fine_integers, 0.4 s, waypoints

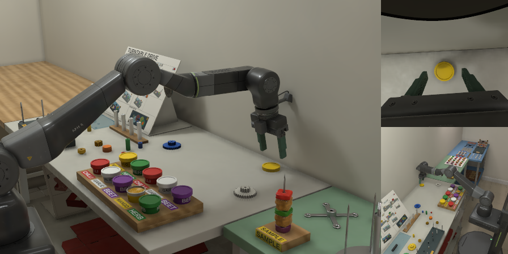R 860 -45 61, 20 3 -98, 16 -99 0, 74. Base. Camera -24 -1276 629, 42 85 -31, 89 -45 -2
86039,-4459,6126,-30991,-2428,-3219,7422,0,0,0

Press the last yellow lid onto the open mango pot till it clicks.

85823,-4317,1459,-31036,-2445,-3319,7421,-2,1,1
